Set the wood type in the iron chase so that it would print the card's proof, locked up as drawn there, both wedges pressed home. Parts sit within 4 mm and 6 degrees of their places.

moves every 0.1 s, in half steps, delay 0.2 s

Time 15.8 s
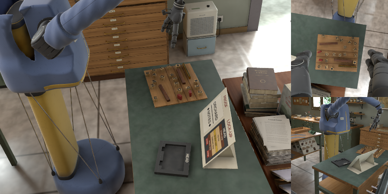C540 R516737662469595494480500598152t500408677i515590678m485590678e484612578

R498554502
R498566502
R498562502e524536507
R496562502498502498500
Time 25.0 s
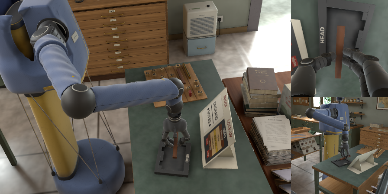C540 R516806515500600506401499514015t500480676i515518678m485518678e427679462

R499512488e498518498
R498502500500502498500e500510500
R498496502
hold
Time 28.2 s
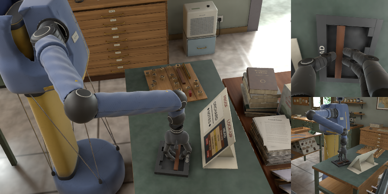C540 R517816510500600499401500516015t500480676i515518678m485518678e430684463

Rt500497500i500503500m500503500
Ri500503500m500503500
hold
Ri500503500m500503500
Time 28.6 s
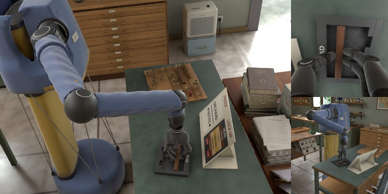C540 R517816510500600499401500516022t500476676i515521678m485521678e430684463

Rt500499500
R498496502500500494500
R496494502497500480500
R496490502493500470500i500501500
R502488502494500466500
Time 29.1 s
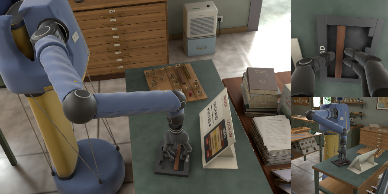C540 R517815509509600498402509516025t500475676i515523678m485523678e426685461

R514488501495500472500
R524494499499500484500
R528496499
R522498499500500498500
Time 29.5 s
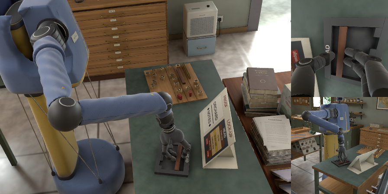C540 R521814509524597495404525516025t500475676i515524678m485523678e417687458

R514496499
R506496498
R504496500
hold
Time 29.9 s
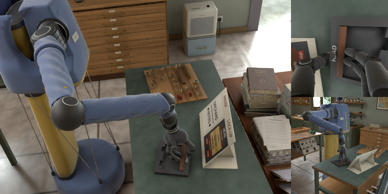C540 R524814508524597495404525516026t500475676i515524678m485524678e419687458

R498496502i500499500m500499500
R494496502
R492496504i500498500
Ri500499500
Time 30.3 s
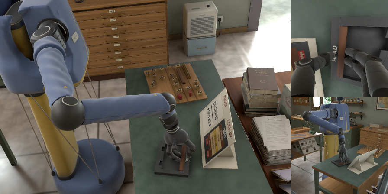C540 R524814508525597495405525516026t500475676i515524678m485524678e419687458

hold
hold
R498486502t500494500i500506500m500506500
R498474504
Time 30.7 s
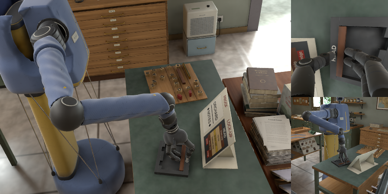C540 R524814509525597495405525516026t500475676i515524678m485524678e418687458

R498460510e498486500
R499454522
R504462546498498502500
R505480570498496504500
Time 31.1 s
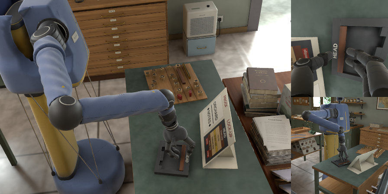C540 R524807510525597495405525516037t500469676i515529678m485529678e418685458

R507490594500494504500
R509494611500494506500e586482540
R508496619500492506500e596480549
R508496619500492506500e594484553
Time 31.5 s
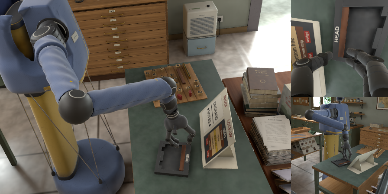C540 R525805529522597496403523512037t500469676i515529678m485529678e432682464

R506498618500492506500e589490554
R508496621500492506500e593490563
R508496621500494506500e591490567
R508496621500494506500e589492570
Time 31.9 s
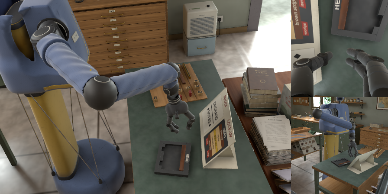C540 R526805554518598496402519506037t500469676i515529678m485530678e452678477

R508498621502492506500e584496574
R510496621502492506500
R508498617500494504500
R508496619500494504500
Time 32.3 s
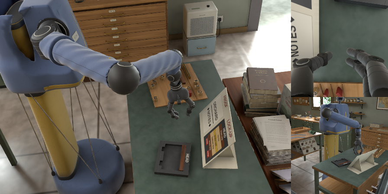C540 R529805582514599497401514501037t500469676i515529678m485529678e471676494

R508496621502492506500e572504590
R508498621502492506500e567500593
R508496619502492504500e561500595
R508498619502492504500
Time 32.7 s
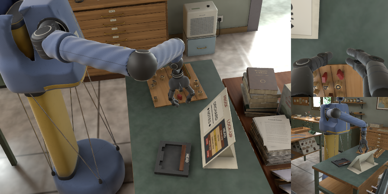C540 R530805607510599497401510496037t500469676i515529678m485530678e487676514

R508496619502492504500
R508498617500494504500
R508496621500494504500e547508606
R508498619502492504500e539506602
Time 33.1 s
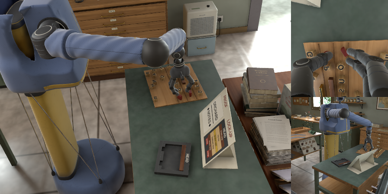C540 R532805630507600498401507491037t500469676i515529678m485529678e498677535

R508496621502492504500e535510604
R506498618502492504500e531516606
R506498618502492504500e525512601
R507500610502494504500
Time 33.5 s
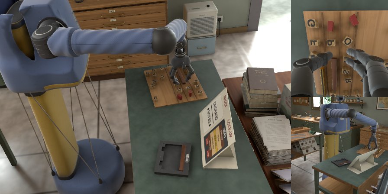C540 R533805655503600499401503486037t500469676i515529678m485530678e506678559

R505500592502496504500
R505502570502496502500
R502508542
R499510518
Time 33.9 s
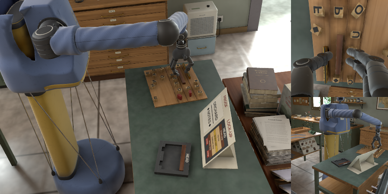C540 R535806674500600499402500482037t500469676i515529678m485530678e509680577

R498508506
hold
hold
hold
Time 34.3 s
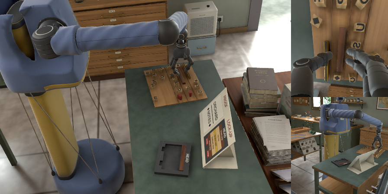C540 R535808677500600500402500482037t500469676i515529678m485530678e509682579

hold
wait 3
R493500512498500510500t500504500i500495500m500495500
R489504519497500516500e502492540
R491510518497500512500t500504500i500495500e502488540
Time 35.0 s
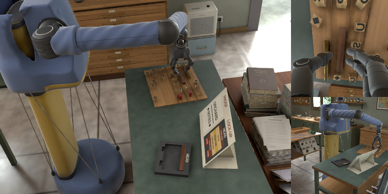C540 R534808677498600500402498482036t500470676i515529678m485529678e509682580

R496512508t500504500i500496500m500496500e501490522
R498514500i500498499m500498499e502502508
R496518498i500498500m500498500e502512504
R498516500t500502499i500497499m500498499
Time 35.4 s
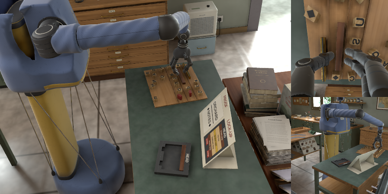C540 R533811679492600498402492482025t500476676i515523678m485523678e510680585

R498516502t500500501i500500501m500499500
R498510504t500503500i500498500m500499500
R496506502t500505499i500497499m500497500
R496504502t500499500i500501500m500500501
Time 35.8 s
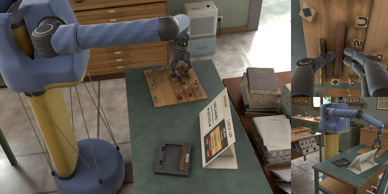C540 R533815679492600498402492482023t500476677i515522678m485522677e510682586

R498504500t500498500
Rt500497501m500502501
hold
Ri500503501m500502501
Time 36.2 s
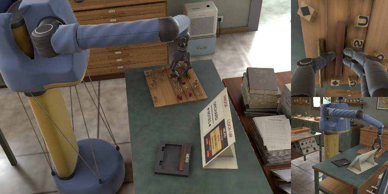C540 R533815679492600499402492482022t500477676i515521677m485521677e510683586

Rm500502501
Rt500503500i500498501m500498501
Rt500504501i500497501m500496501
Rt500505500i500496500
Rt500505500i500495500m500495500
Rt500502499i500499499m500498499
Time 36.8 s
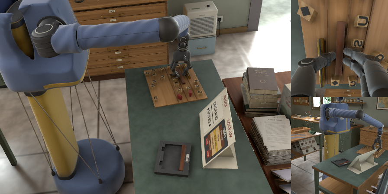C540 R533815679492600499402492482018t500480677i515520678m485520678e510683586

Rt500506498i500496499m500496499
Rt500509496i500493497m500493497
Rt500510496i500492497m500491497
R500502502
R500494502i500492498
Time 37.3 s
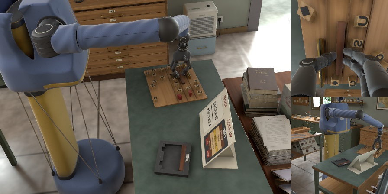C540 R533815679492600499402492482015t500482676i515519678m485520678e510683586

R500480500
R496458498m500492498
R494444492
R491450472
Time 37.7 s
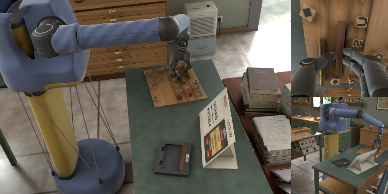C540 R533811679492600499402492482015t500482676i515519678m485520678e510680585

R491464447500504500500
R486482419500506500500
R483494399500506498500e485492401
R479498389502506498500e477492389
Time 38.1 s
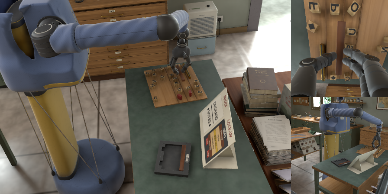C540 R531804668493600499402493484015t500482676i515519678m485519678e508675572

R480496385502508500500e473496391
R480498383500508500500e468496386
R480498385500508500500
R478498385500506500500
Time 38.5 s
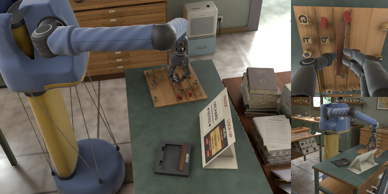C540 R528804640495600501401495490015t500482676i515519678m485519678e503673548

R480496385500506500500
R480498385500508498500e449494399
R480498383500508498500
R480496383500508500500
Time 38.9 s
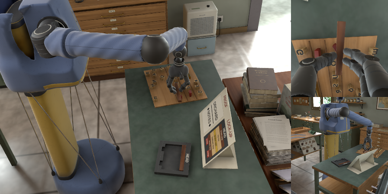C540 R524804615496600502400496495015t500482676i515519678m485519678e493672525

R478498385500508500500
R480498385500506500500e429500404
R480496385500506498500
R480496385500508498500
